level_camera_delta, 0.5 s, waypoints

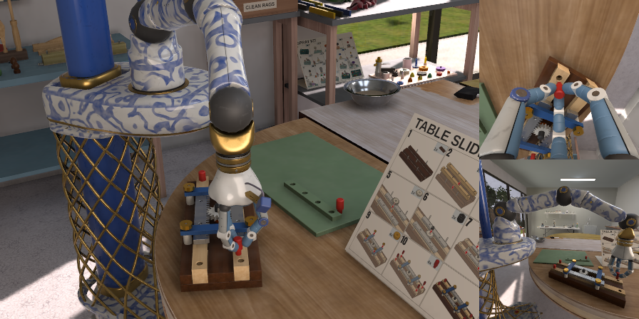R -29 579 891, 0 100 0, -100 0 -3, 11, tips 0 -14 146, 12 7 146, -11 6 146. Base. Camera 1426, -2 42 91, 100 4 0

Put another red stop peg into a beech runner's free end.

R502504496500500500489t500509496i488493493m514492492
